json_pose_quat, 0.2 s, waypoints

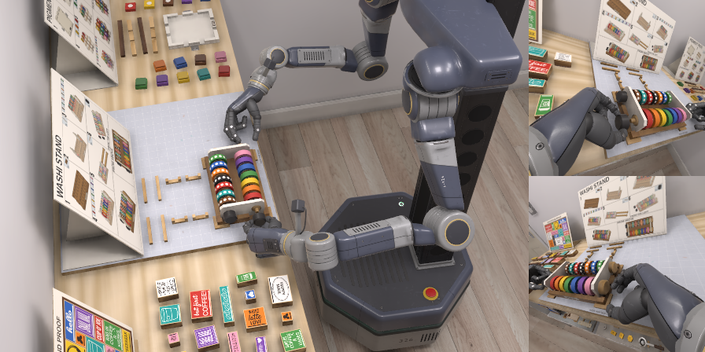R 467 -28 46, -5 82 -57, 100 6 0, 30, tips 15 24 124, 24 70 125, 7 69 125, -10 40 66, -21 39 60. L 471 257 47, 1 -85 -53, -99 -6 9, 16, tips 15 -24 124, 16 -65 126, 6 -45 63, -10 -43 56, -22 -42 51. Base. Camera 578 1304 1476, -8 -64 -77, -99 14 -2
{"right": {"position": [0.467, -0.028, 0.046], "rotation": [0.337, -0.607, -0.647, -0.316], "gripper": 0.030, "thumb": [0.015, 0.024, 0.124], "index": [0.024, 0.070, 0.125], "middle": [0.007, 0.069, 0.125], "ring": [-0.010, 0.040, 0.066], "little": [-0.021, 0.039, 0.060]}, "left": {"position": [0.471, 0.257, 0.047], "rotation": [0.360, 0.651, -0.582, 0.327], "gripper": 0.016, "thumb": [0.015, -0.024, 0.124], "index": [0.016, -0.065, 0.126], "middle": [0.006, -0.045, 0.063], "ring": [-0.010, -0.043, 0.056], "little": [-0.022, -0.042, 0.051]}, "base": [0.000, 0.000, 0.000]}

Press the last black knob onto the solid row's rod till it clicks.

{"right": {"index": [0.024, 0.069, 0.125]}, "left": {"position": [0.471, 0.255, 0.048], "rotation": [0.356, 0.654, -0.582, 0.326], "gripper": 0.001, "thumb": [0.017, -0.041, 0.120], "index": [0.018, -0.049, 0.121], "middle": [0.006, -0.044, 0.063], "ring": [-0.011, -0.042, 0.057], "little": [-0.021, -0.041, 0.051]}}
